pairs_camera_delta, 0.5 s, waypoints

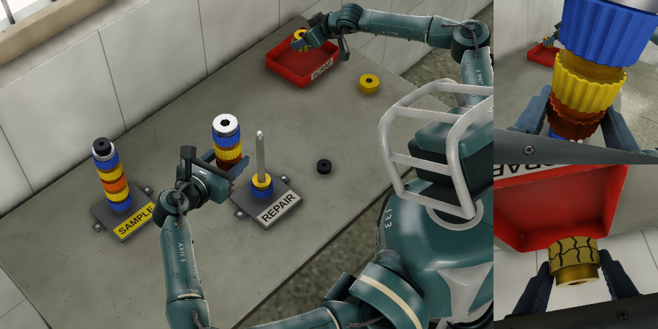R 153 -349 1869, -51 9 85, -64 62 -45, 54. L -32 -17 1404, 53 -49 69, 85 39 -37, 55. Base. Camera 1375, -4 -62 -79

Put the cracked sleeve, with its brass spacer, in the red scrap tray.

R: position x=+7 y=-14 z=+20 rotation rx=+0.5 ry=+2.1 rz=+3.1 grip=-10 | L: position x=+1 y=-1 z=-2 rotation rx=+0.1 ry=+0.0 rz=-0.1 grip=-10 | base forward=+0 left=+0 turn_left=+0.0
